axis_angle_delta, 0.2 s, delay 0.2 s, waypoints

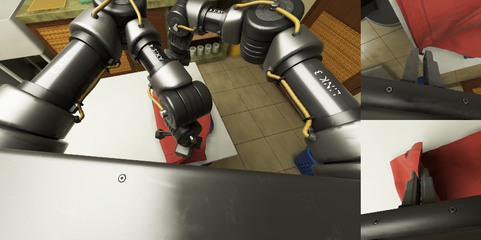R 639 83 184, 22 18 -96, 18 -97 -14, 4. L 260 -20 155, 2 -16 -99, 96 -26 6, 10. Base. Head 5 62. Camera 114 7 655, 47 4 -88, 9 -100 0

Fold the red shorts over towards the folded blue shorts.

right position: 0.5 -2.3 -1.5; rotation: -0.26 -0.59 -0.77 0.4; gripper: 0.4
left position: 0.1 -1.7 -1.6; rotation: -0.23 0.02 -0.97 0.7; gripper: 0.5
base: 0.0 0.0 0.0
head: -0.1 0.0
